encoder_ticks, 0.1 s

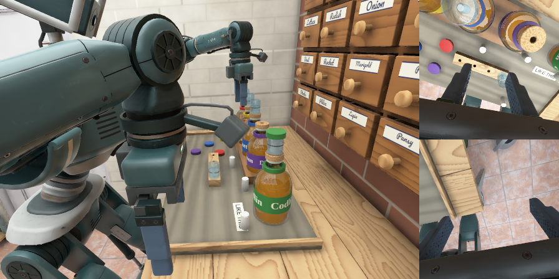R joints 118 81 -96 130 -72 104 -129, 310 -318 234, 0 0 -100, 0 -100 0, 110. L joints 117 42 -100 94 -70 97 -119, 469 201 275, 1 0 -100, 17 -99 0, 49. Torso joints 337. Base. Camera 371 -546 443, -2 93 -38, 100 0 -5
3391,2964,961,3522,1229,3231,581,110,3379,2525,913,3120,1251,3151,699,49,337,0,0,2048

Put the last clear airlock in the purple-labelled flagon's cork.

3391,2964,960,3523,1228,3230,581,110,3370,2518,905,3225,1257,3099,763,49,337,0,0,2048
